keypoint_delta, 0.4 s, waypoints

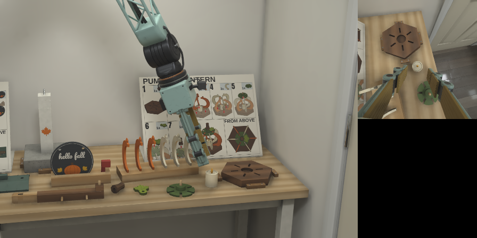R 84 623 1571, 37 93 -4, -11 0 -99, 60. Camera 728, 1 31 95, 100 -2 0

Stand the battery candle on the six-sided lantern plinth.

R524558499501501499500501499
